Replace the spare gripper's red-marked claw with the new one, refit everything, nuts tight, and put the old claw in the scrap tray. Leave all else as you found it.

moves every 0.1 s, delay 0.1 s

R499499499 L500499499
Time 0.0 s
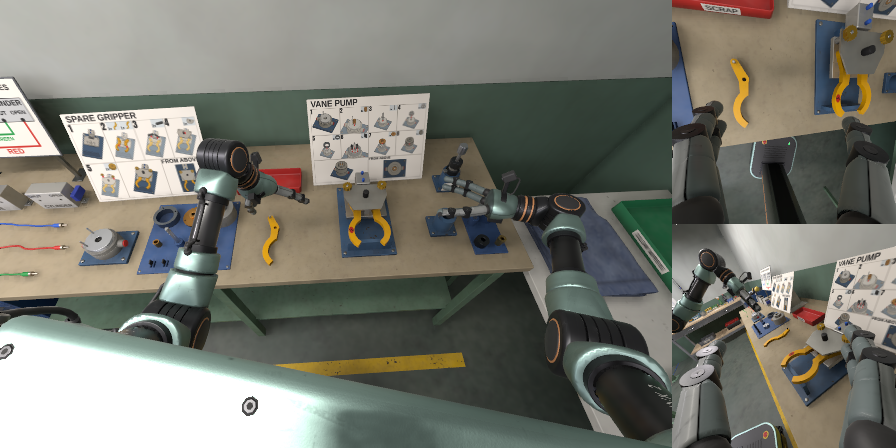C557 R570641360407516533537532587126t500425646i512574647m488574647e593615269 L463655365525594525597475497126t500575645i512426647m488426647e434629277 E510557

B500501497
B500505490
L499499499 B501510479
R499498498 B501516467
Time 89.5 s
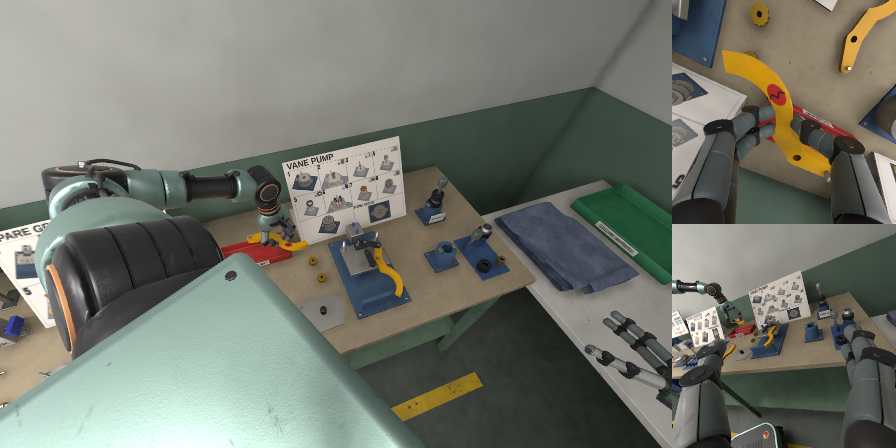C551 R631643297444516581580532550126t500425646i512574647m488574647e597617208 L453680381502600503435504424012t500514644i512485646m488484646e406579329 E546551

L451527517501475500500
L456530514501478500500
L465527510501483500500
L477519505501489500500
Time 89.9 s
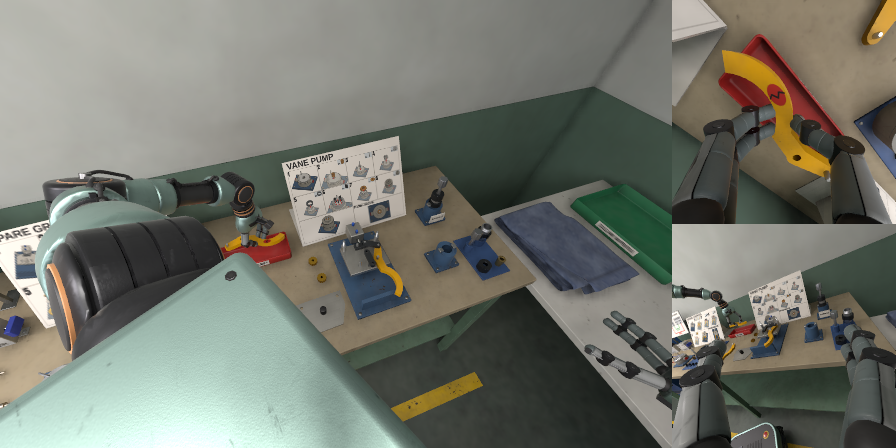C551 R631643297444516581580532550126t500425646i512574647m488574647e597617208 L436691387501600504460505408012t500514644i512485646m488484646e406586325 E546551

L489509502501494501500
L497502500
L500499499
hold
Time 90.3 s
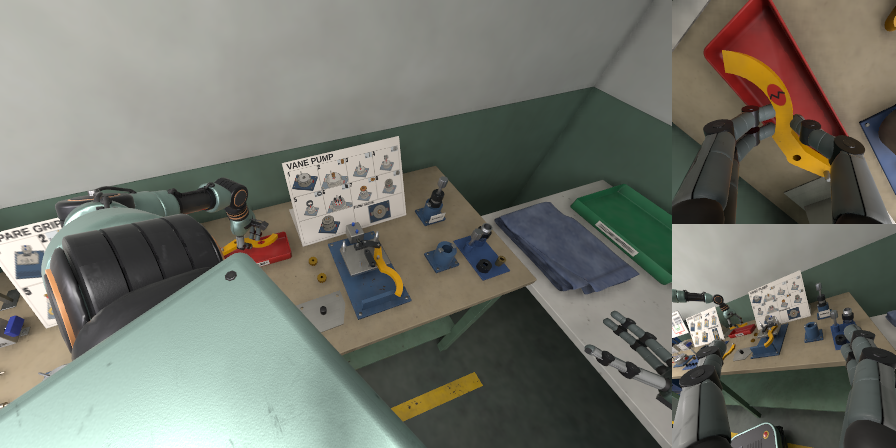C551 R631643297444516581580532550126t500425646i512574647m488574647e597617208 L432695388500600505468505405012t500514644i512485646m488484646e408593323 E546551

hold
hold
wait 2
L501498498
hold
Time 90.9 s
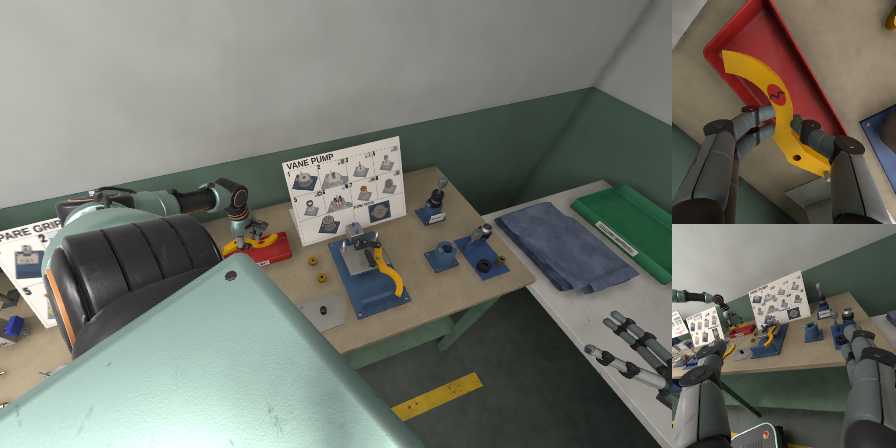C551 R631643297444516581580532550126t500425646i512574647m488574647e597617208 L432695389500600505467505406012t500514644i512485646m488484646e408593323 E546551

hold
hold
L503503497501499500500
L506509496502499500500
L505519497502499500500
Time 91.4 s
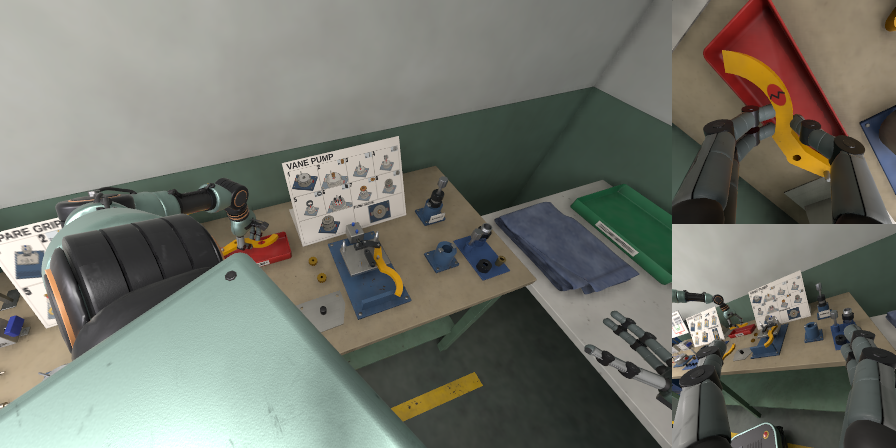C551 R631643297444516581580532550126t500425646i512574647m488574647e597617208 L433697388500600506468506405012t500514644i512485646m488484646e409596322 E546551

L502525498t500470482i500528486m500528486
L500526498
L500521499
L500514498
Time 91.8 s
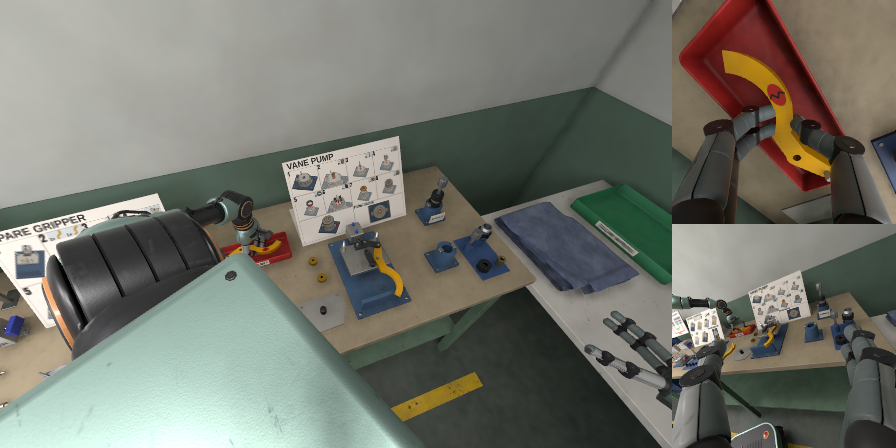C551 R631643297444516581580532550126t500425646i512574647m488574647e597617208 L434707388500600507469507405012t500514644i512485646m488484646e416606319 E546551

L500507498
L500502498
hold
hold
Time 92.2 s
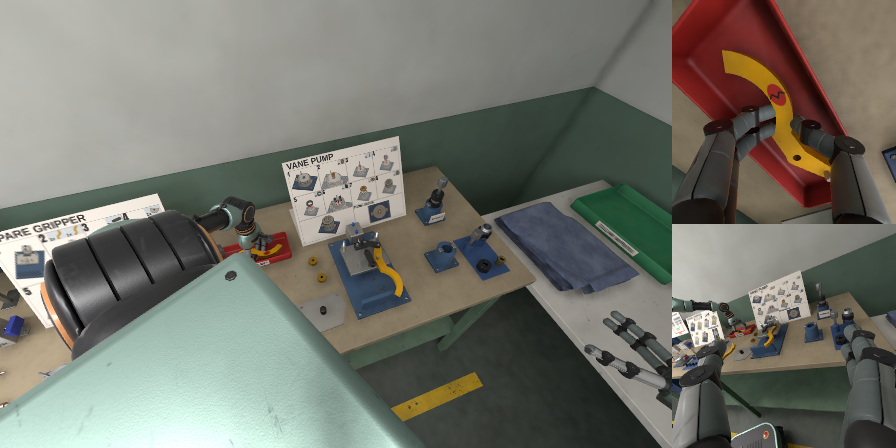C551 R631643297444516581580532550126t500425646i512574647m488574647e597617209 L434710388500600507469507405012t500514644i512485646m488484646e417608319 E546551

hold
Lt500477488i500522490m500521491
Lt500492497i500508498m500508498
Lt500501500i500499500m500499500
Lt500502500i500498500m500498500
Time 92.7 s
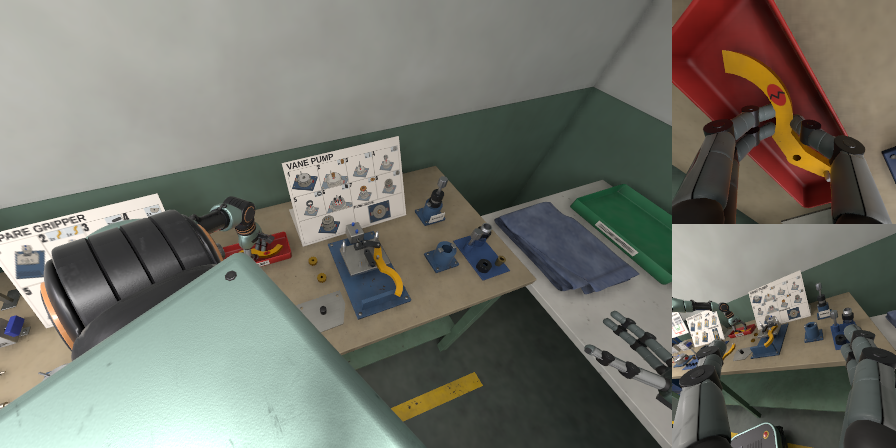C551 R631643297444516581580532550126t500425646i512574647m488574647e597617209 L434710388500600507469507405013t500515644i512484646m488484646e417608319 E546551

L499496498t500503500i500497499m500497499
L499490498t500505500i500497499m500497499
L499479499t500507501i500496500m500496500
L500470498501501500500
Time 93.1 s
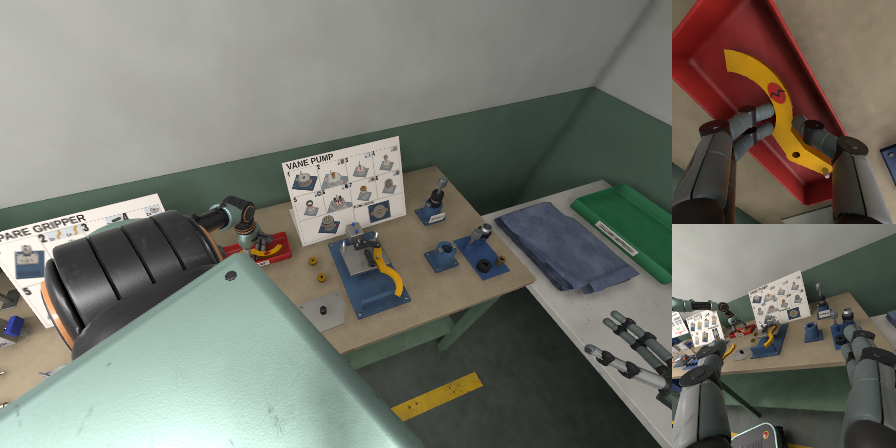C551 R631643297444516581580532550126t500425646i512574647m488574647e597617208 L434708388500600507469507405021t500519644i512480646m488480646e414605319 E546551

L502467490505507502500
L505469481509513505500
L511477467510522508500i500499500
L517487456510530510500
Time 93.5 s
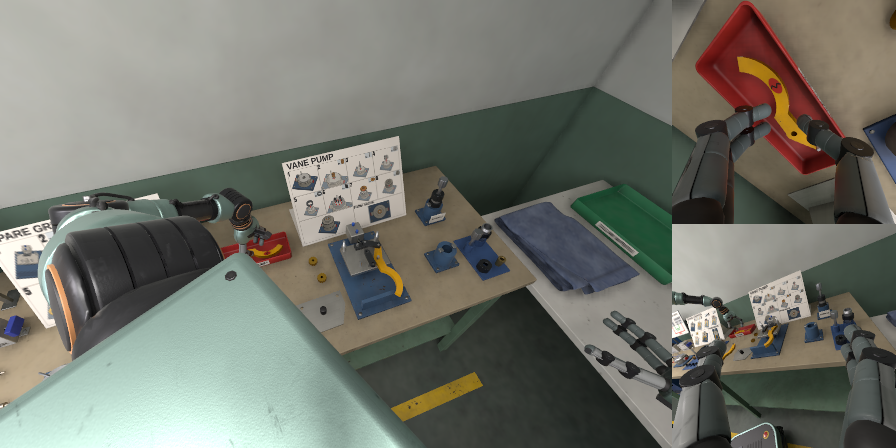C551 R631643297444516581580532550126t500425646i512574647m488574647e597617208 L434697385497599514460512409028t500523645i512478646m488477647e405590321 E546551

L520494448508536511500
L521497445505538511500
L520498445501539512500
L518499448498539511500
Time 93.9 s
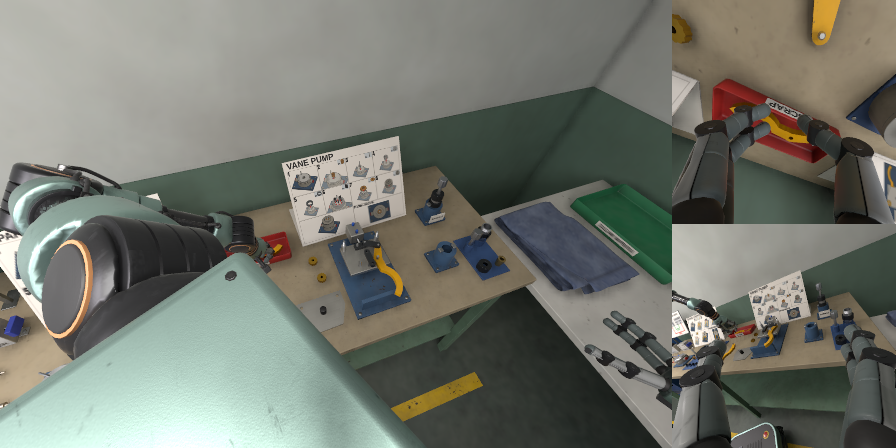C551 R631643297444516581580532550126t500425646i512574647m488574647e597617208 L443693362493595529416510446029t500523645i512477646m488477647e398581318 E546551

L517499448496539510500t500501500
L518499446495539510500
L518500450496536510500
L516501455497533509500
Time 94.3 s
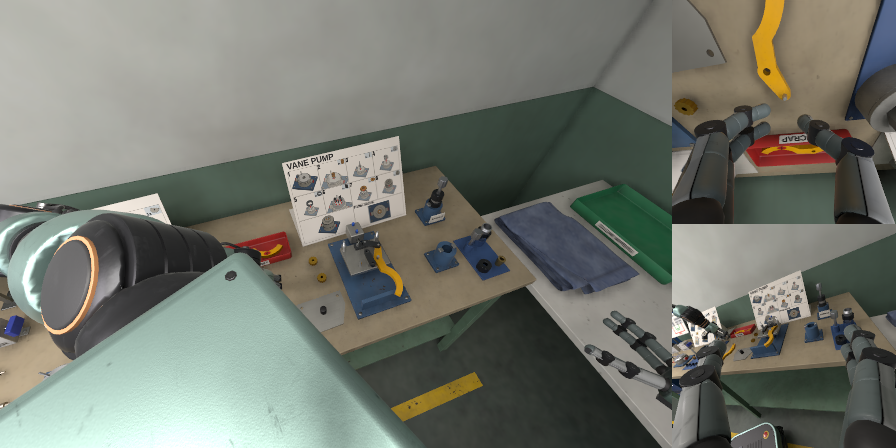C551 R631643297444516581580532550126t500425646i512574647m488574647e597617209 L451693341494596527400495499029t500524645i512477646m488477647e394591301 E546551

L512504466498525506500
L508507477499517504500
L504507488500509502500
L501504495500504501500
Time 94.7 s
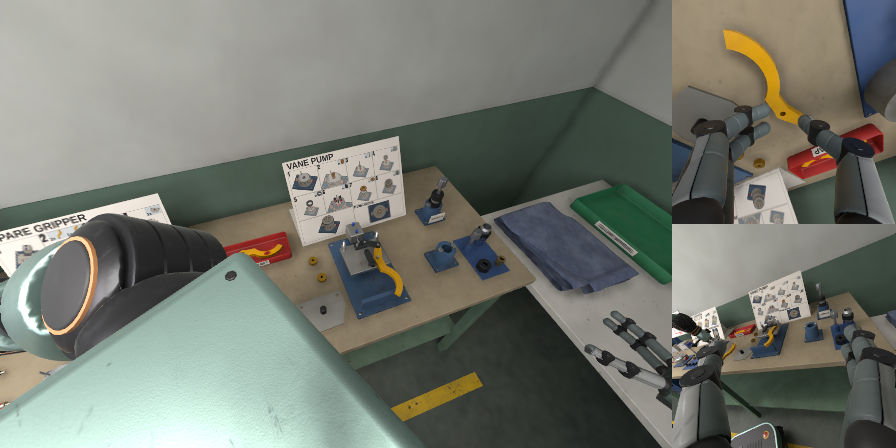C551 R631643297444516581580532550126t500425646i512574647m488574647e597617209 L455695330495596527405487528030t500524645i512477646m488477647e395598287 E546551

hold
hold
hold
hold
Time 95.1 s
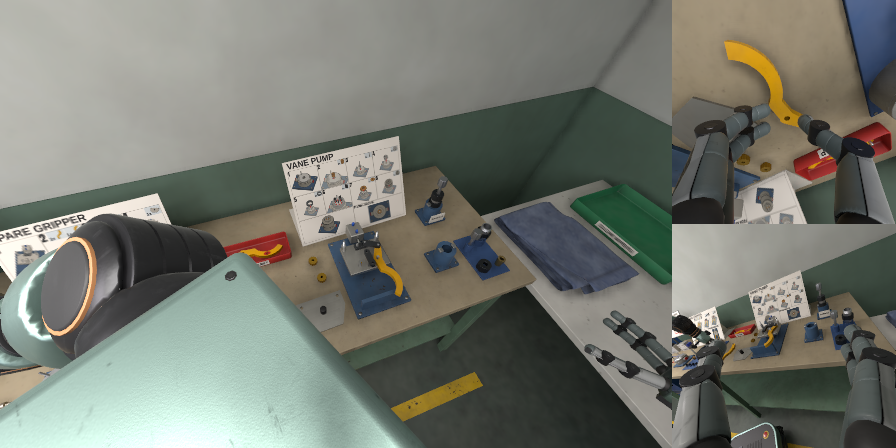C551 R631643297444516581580532550126t500425646i512574647m488574647e597617209 L456696328495596527406486532030t500524645i512477646m488477647e396600283 E546551

hold
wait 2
L499500500
hold
hold
